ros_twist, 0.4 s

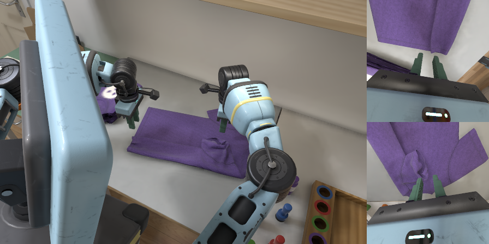R 643 -212 92, 0 0 -100, 99 13 -1, 26. L 534 83 88, 0 -1 -100, -99 -12 0, 26. Base. Camera 55 -296 743, 62 25 -74, 39 -92 2

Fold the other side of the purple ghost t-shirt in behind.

right_twist: {linear: {x: 0.000, y: 0.000, z: 0.000}, angular: {x: 0.00, y: 0.00, z: 0.00}}
right_gripper: {position: 0.026}
left_twist: {linear: {x: 0.000, y: 0.000, z: 0.000}, angular: {x: 0.00, y: 0.00, z: 0.00}}
left_gripper: {position: 0.026}
cmd_vel: {linear: {x: 0.063, y: 0.000}, angular: {z: 0.000}}
